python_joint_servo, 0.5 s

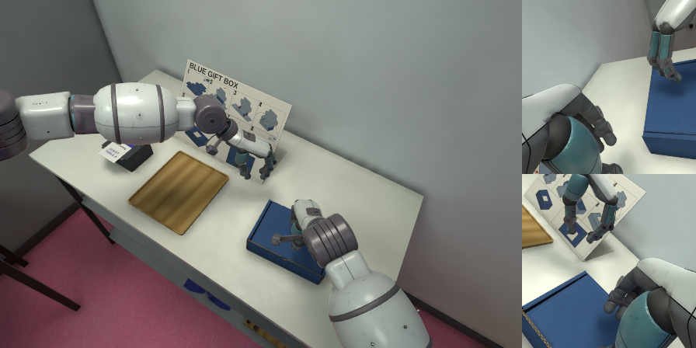R joints 56 37 -58 111 39 -71 36, 646 -27 136, -2 5 -100, 90 44 0, 50, tips 21 23 153, 30 93 154, 6 93 154. L joints 84 49 -89 88 97 -41 -17, 747 175 141, -5 -11 -99, -65 75 -5, 27, tips 21 -34 153, 30 -82 155, 6 -82 154. Torso joints 551. Camera 264 -98 883, 53 28 -80, 54 -84 7
right.servo_j([0.976, 0.638, -1.005, 1.940, 0.684, -1.236, 0.635])
right.gripper.move(0.050)
right.move_thumb(0.021, 0.023, 0.153)
right.move_index(0.030, 0.093, 0.154)
right.move_middle(0.006, 0.093, 0.154)
left.servo_j([1.472, 0.856, -1.550, 1.532, 1.693, -0.709, -0.291])
left.gripper.move(0.027)
left.move_thumb(0.021, -0.034, 0.153)
left.move_index(0.030, -0.082, 0.155)
left.move_middle(0.006, -0.082, 0.154)
torso.move(0.551)

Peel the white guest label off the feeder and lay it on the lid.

right.servo_j([0.988, 0.720, -0.993, 1.859, 0.974, -0.994, 0.238])
right.gripper.move(0.051)
right.move_thumb(0.021, 0.022, 0.153)
right.move_index(0.030, 0.094, 0.155)
left.servo_j([1.423, 1.137, -1.573, 1.788, 1.338, -0.502, 0.062])
left.gripper.move(0.028)
